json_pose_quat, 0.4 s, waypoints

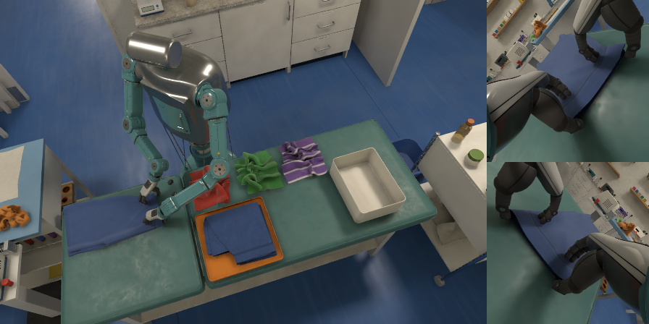R 477 54 721, 6 -2 -100, 95 -31 7, 55, tips 15 12 124, 21 82 125, 4 82 125. L 557 165 721, 4 -5 -100, -60 79 -6, 59, tips 15 -10 124, 21 -84 125, 4 -84 125. Base. Camera 806 975 2253, -42 -35 -84, -55 83 -7
{"right": {"position": [0.477, 0.054, 0.721], "rotation": [0.027, 0.810, 0.585, 0.018], "gripper": 0.055, "thumb": [0.015, 0.012, 0.124], "index": [0.021, 0.082, 0.125], "middle": [0.004, 0.082, 0.125]}, "left": {"position": [0.557, 0.165, 0.721], "rotation": [0.009, -0.319, 0.947, -0.031], "gripper": 0.059, "thumb": [0.015, -0.010, 0.124], "index": [0.021, -0.084, 0.125], "middle": [0.004, -0.084, 0.125]}, "base": [0.000, 0.000, 0.000]}

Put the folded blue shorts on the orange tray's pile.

{"right": {"position": [0.476, 0.054, 0.716], "rotation": [0.026, 0.810, 0.585, 0.018], "gripper": 0.056, "thumb": [0.015, 0.011, 0.124], "middle": [0.004, 0.083, 0.125]}, "left": {"position": [0.557, 0.165, 0.716], "rotation": [0.007, -0.319, 0.947, -0.027], "index": [0.021, -0.083, 0.125]}}
